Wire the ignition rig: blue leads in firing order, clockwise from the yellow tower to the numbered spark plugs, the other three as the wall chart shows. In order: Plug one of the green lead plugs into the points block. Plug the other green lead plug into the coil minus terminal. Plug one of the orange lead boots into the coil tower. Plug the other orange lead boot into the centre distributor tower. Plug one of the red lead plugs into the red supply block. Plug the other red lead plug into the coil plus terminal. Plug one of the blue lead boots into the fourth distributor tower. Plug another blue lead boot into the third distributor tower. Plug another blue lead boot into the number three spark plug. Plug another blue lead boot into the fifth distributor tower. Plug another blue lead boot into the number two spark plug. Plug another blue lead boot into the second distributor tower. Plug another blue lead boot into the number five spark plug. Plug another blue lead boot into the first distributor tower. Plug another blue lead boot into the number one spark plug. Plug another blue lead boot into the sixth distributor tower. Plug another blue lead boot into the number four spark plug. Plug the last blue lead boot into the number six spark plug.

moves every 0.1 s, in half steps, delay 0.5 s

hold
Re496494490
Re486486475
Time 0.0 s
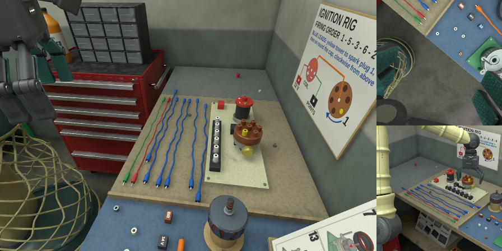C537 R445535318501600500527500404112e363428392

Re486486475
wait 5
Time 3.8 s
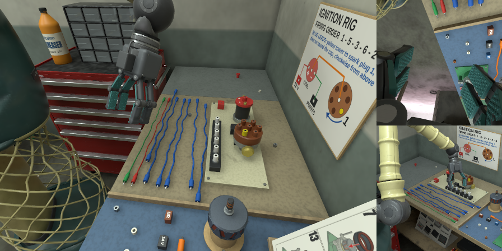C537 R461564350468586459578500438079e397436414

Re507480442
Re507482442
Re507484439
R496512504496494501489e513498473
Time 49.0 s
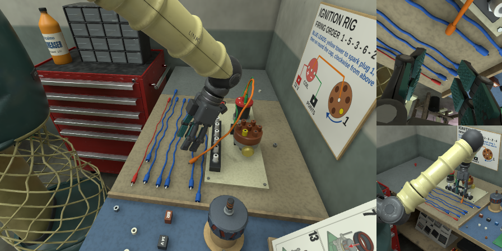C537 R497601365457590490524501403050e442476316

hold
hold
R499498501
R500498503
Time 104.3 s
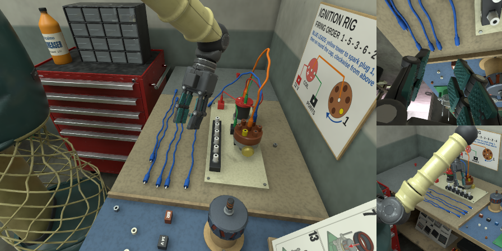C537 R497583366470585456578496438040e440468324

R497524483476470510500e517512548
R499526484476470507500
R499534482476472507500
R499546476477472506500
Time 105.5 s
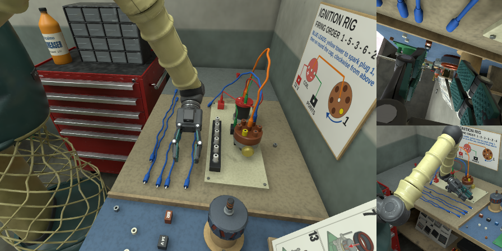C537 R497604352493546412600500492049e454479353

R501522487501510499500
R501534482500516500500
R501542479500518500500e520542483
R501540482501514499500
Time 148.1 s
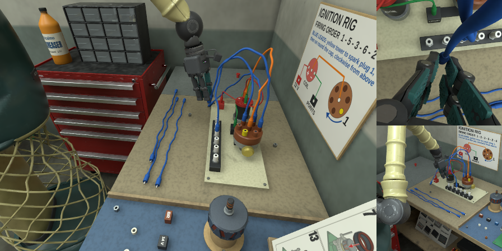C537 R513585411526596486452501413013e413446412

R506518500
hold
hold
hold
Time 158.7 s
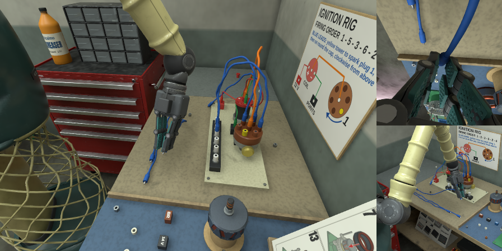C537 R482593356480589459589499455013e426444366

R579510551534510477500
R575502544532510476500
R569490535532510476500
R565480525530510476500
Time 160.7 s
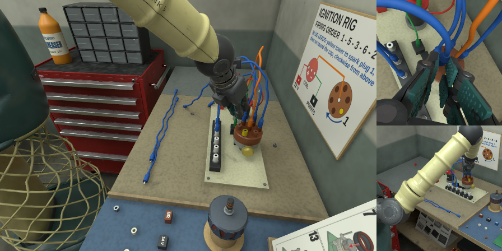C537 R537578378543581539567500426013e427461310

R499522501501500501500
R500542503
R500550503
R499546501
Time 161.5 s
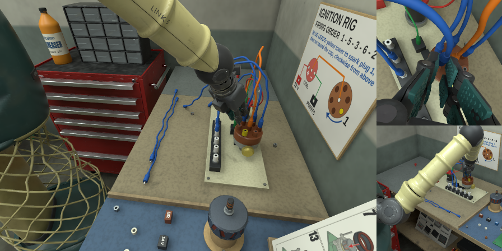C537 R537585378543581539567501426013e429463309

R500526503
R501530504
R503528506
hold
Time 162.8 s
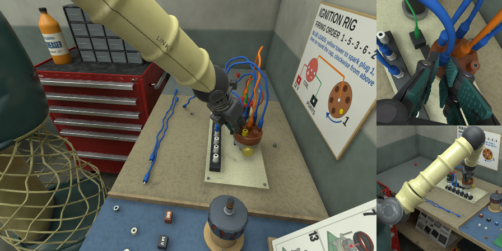C537 R537594378544580540567500425013e433469309

R497498503500500500506
R499498501
hold
R494492494
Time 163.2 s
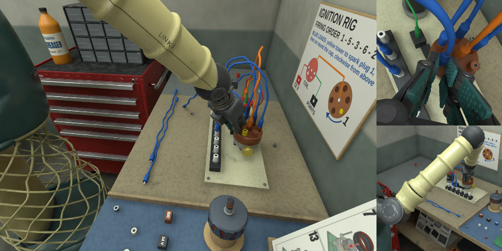C537 R537594378543581539567501426013e433468310

R483482486
R465468482499506501500
R448458482494516508500
R436458493490524513500
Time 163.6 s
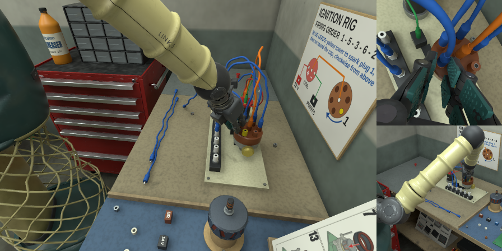C537 R537593379543581539567501426019e433468310

R432466511487528516500
R431476524487532518500
R434484530489534520500
R434492533490532518500
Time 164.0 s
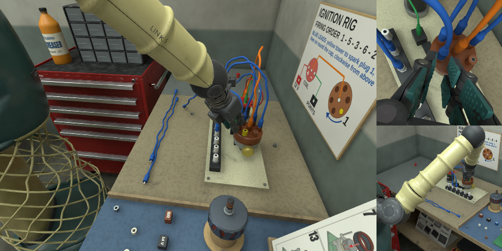C537 R533590375543582538566501424019e429464309

R435494540492532520500
R436494544492532520503
R441496548493532521500
R448498552494532523506
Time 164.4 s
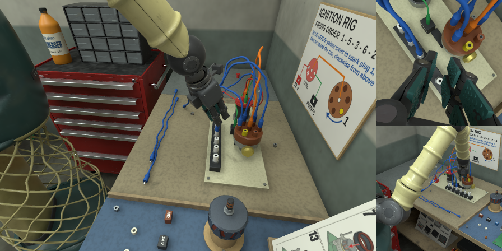C537 R519583377540588524549501413019e420444332

R456500555496532521500
R465502555499532521503
R468504558499532521500
R473506561501532521504
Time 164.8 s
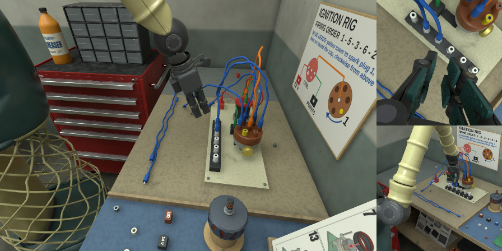C537 R505581384532594510527501404019e413434360

R482508564503530520500e510518549
R489510565503532520504e517522542
R493512566503532520500e521526541
R496512569506532520503e521528535
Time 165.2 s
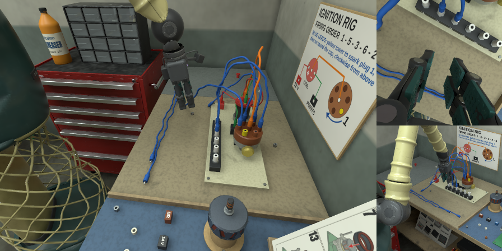C537 R495581396518598501503501400028e409433381

R497512568507532518500e524528530
R499512564509532517504e523526523
R500512559510532516500
R500512557511532514503
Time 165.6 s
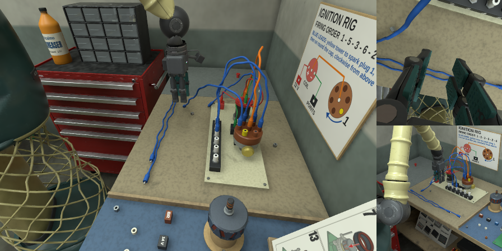C537 R491583409503600500479500402037e410436394

R500510554511532514500
R501508549511534514503
R503510548513534513500
R501510547511534511500
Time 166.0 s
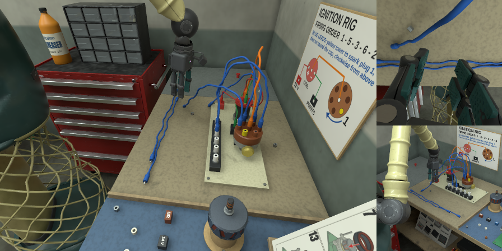C537 R490586424490599505456500410044e414442402

R501510544513534510500
R503508542514534508500
R503510540514534508500
R501516538516534507500
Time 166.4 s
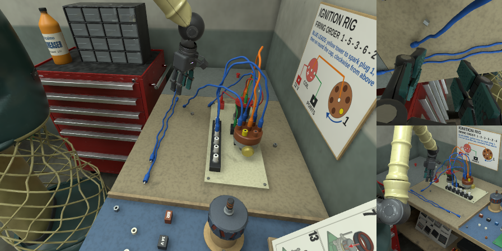C537 R490588436481597516435500424050e419447404

R501522541516534507500
R501532541516532507500
R500544540516530504500
R499548533513524501500
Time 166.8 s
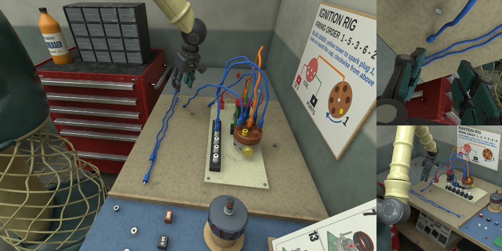C537 R491590446479593529418500443050e423450402

R497540520507514501500
R499524510503506500500
R499508504501502499500
R499500501
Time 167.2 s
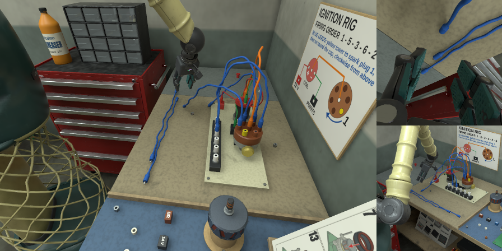C537 R491595455483588544406499465050e428453399

hold
hold
R499518501489500497471
R499536501477502494500
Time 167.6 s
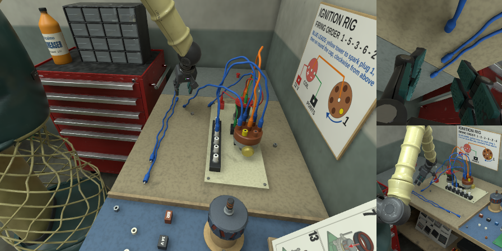C537 R491603460487585551403499476050e434458395

R499548504472502492500
R500550500472502492500
R500542492480500494500
R503530486
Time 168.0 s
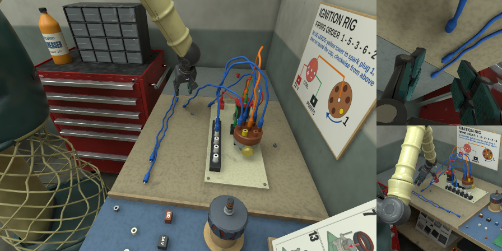C537 R491603460488585551403500477050e435458395

R504524484
R503520486
R500512494
R499502499
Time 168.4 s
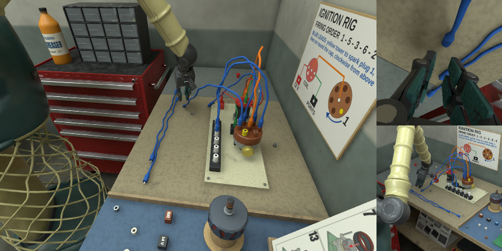C537 R491613460492593535403500478021e429462414

R499498499
R500498497500500500479
hold
hold
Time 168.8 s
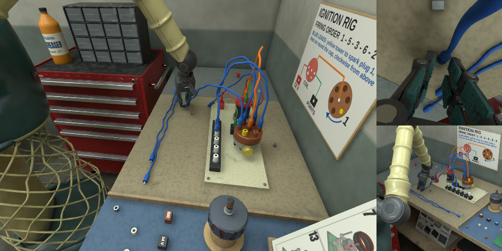C537 R492618457493595532403501478021e431465415

hold
hold
hold
R499480507
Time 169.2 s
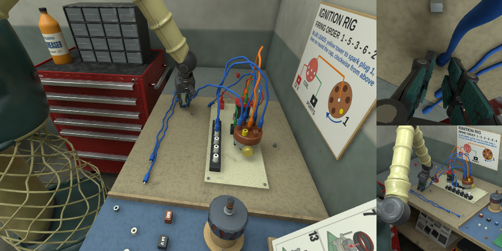C537 R492619456493595532403501477018e431465415

R499456507497496500500
R500438492492486497500e453468530
R503438472487476496500
R508448455484470496500
R513464442483468494500
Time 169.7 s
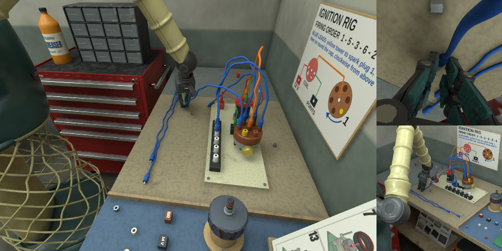C537 R492619456493595532403501477014e431465415

R513476439482466493500
R511480438483466492500
R513484436484468490500
R513486434484468490500
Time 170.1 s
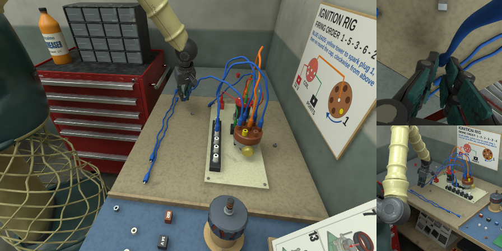C537 R492607455493596526405501468014e423459419

R513488434486466489500
R513486436487466487500
R513484436487468487500
R513486436487468487500
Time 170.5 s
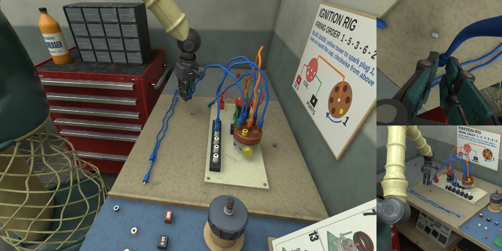C537 R494601442493599512416501446014e419455420

R513486439489468486500
R513486439490468484500
R511486438490466484500
R513486439491466483500
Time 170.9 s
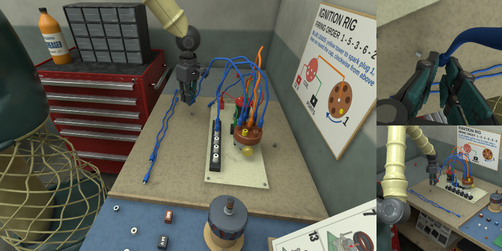C537 R497598427500600502432501427014e417452417

R513486439494468483500
R513486439494468483500
R513486439496468484500
R511486438497468483500
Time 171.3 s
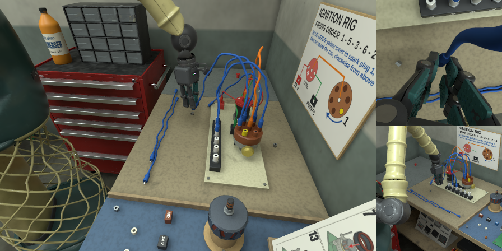C537 R500595414511599495452501412014e415447412

R513486436499468482500
R514484435499468482500
R513486436500468483500
R513486436500468483500
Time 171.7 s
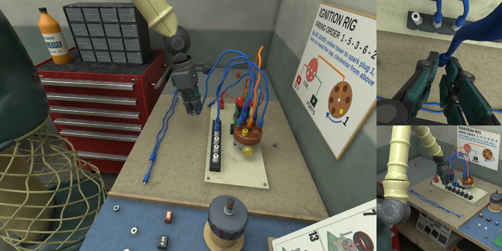C537 R503592400525597495475501403014e415442401

R517488438503468483500
R521492442503468483500
R530504450506468483500
R537514463504470484500
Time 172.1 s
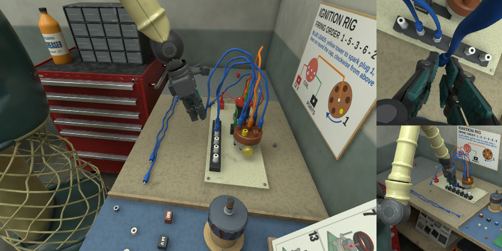C537 R506589386538592501500501400014e416437381

R530524479504482490500
R518526496503492494500
R506516506
hold
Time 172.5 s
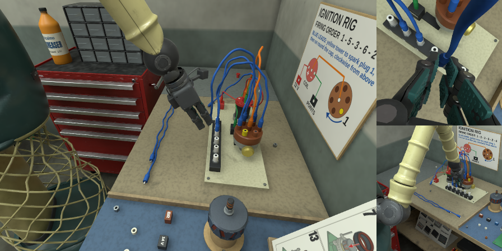C537 R510587373548587512524500403014e416437352

hold
hold
hold
hold
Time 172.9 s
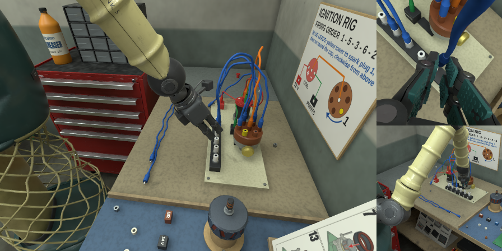C537 R517591368552582522538501408014e421445331

hold
R499522501
R499544501499500499500
R501554501
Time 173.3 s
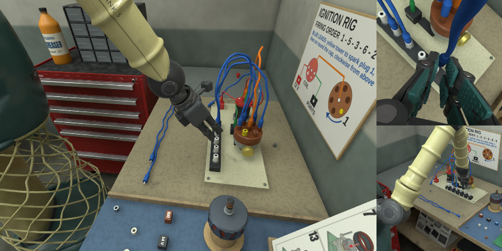C537 R516592368552582522538501408014e422446331

R501546501
R497534500
R497524500
R499520501
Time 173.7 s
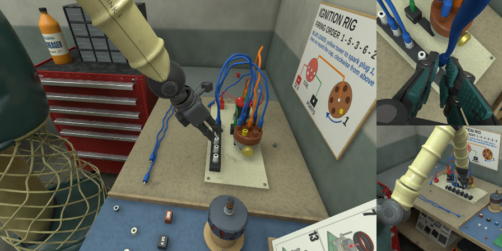C537 R516593368552582522538501408014e423447332

R501522501
R501528501
R504530501
R504524501
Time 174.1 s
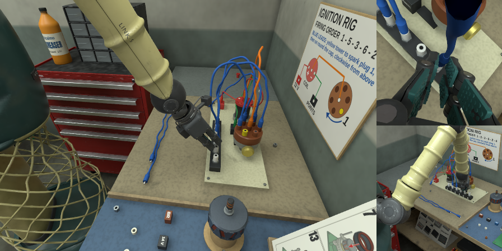C537 R517604368553582522538500408014e430452334

R503522503
hold
hold
R503510503
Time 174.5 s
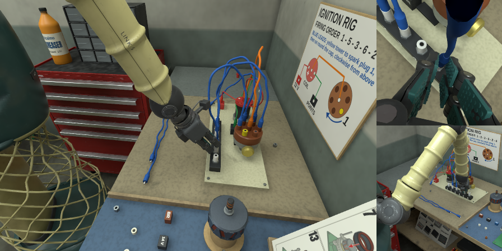C537 R516607368554581522538500408014e432455334

R500500503
R500498503
R499498501
hold
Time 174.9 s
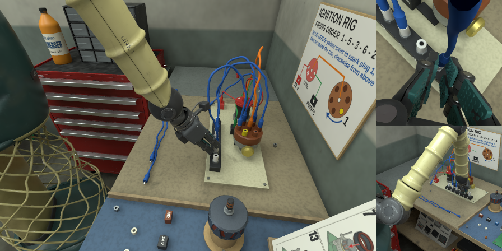C537 R516607368555580522538500408014e433455334

hold
R500498503500500500510
R499498501500500500505
R499500501
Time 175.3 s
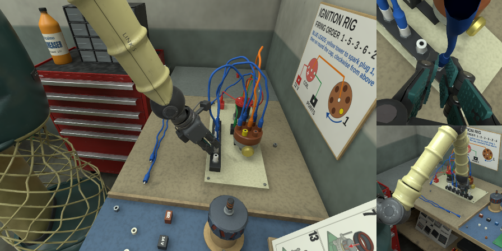C537 R516607368553582522538500408014e432454335

hold
R492492497
R479480493
R459466487497496503500
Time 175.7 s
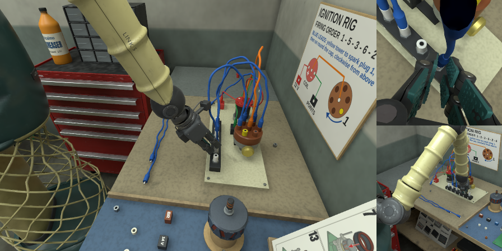C537 R517607368553582522538500408023e432454335

R442456485492492506500
R438462486484488510500
R445476493477482514500
R455488497473480518500
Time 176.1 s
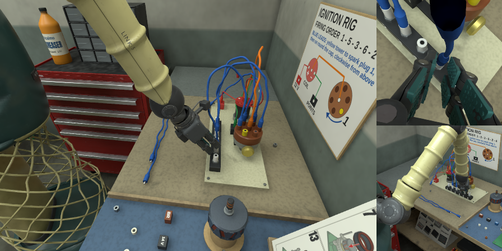C537 R515606368553582522538500408019e431454335

R463494497472480520500
R467496496472480520503
R469498494470480518500
R469498494470480518508
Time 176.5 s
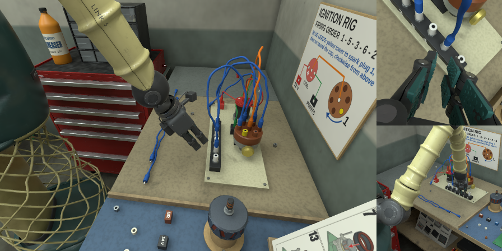C537 R504598365548586519545495411019e422445335

R467500496470480521500
R469498494470482521504
R469498494470482518500
R470500496470482518505
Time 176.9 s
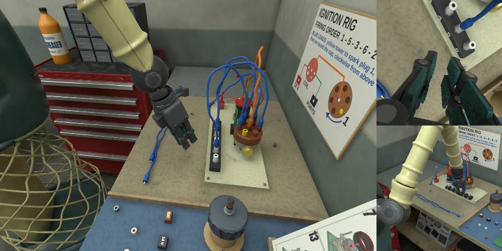C537 R496597364534594507559484421022e418439347

R469500497470482521500
R470500496470484521504
R472500494470484521500
R469502494470484521504
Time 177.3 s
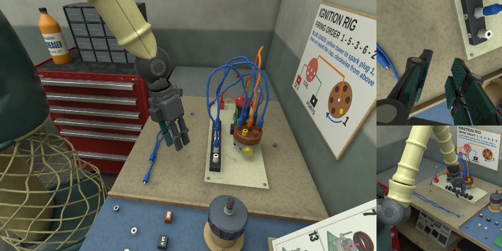C537 R489597362520597490572478434031e417437362

R470502496470484521500
R472502494470486521504
R472502492470486521500
R470502493470486521500
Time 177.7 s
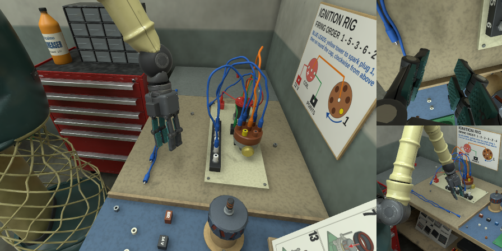C537 R482597361509595470583477449041e416438378

R472502494470488521500
R473504496472488523500
R475506494472488523500
R475514492470488521500
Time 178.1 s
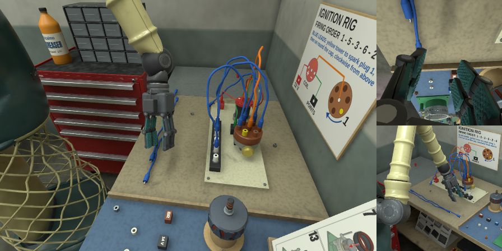C537 R476597360499587451591481464049e417442394

R476526487470488521500e528560559
R480534486476490516500e538552524
R490536484486494509500e537538500
R494526486e523524497
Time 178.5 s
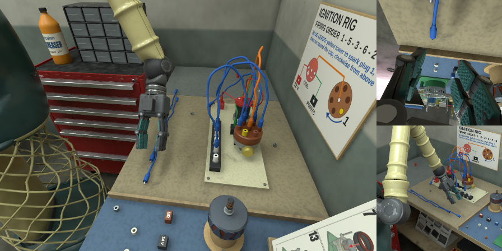C537 R470598358491574433597490477049e419449409

Re510510501
hold
hold
hold
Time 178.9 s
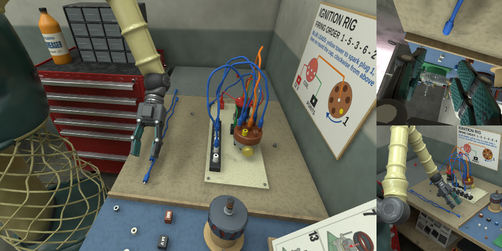C537 R465604356489559420599499485049e424460419

R499516490500500500472
R497530483
R499542482
R500542483500502500500
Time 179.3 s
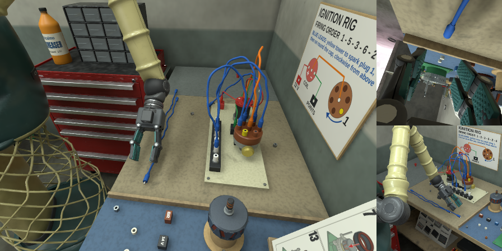C537 R465606354489557419599500486049e427463419

R497536489
R499528496
R500524500
R500522500
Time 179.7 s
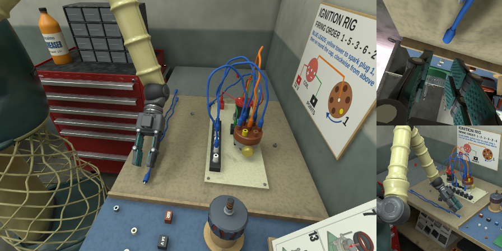C537 R465611352488557419599500486021e430466420

R500514500
hold
hold
R500502500503500500479
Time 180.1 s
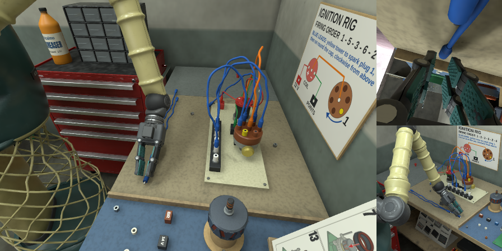C537 R464618350488557419599500485021e434473421

hold
hold
hold
hold
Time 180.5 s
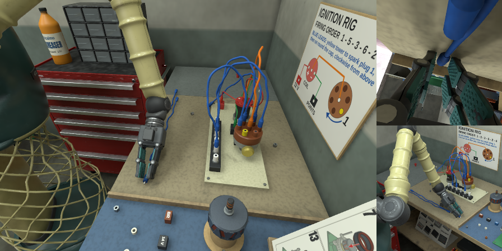C537 R464621350488557419599500485021e436475422

hold
R497478500
R497454500503500500500
R497426494511500497500
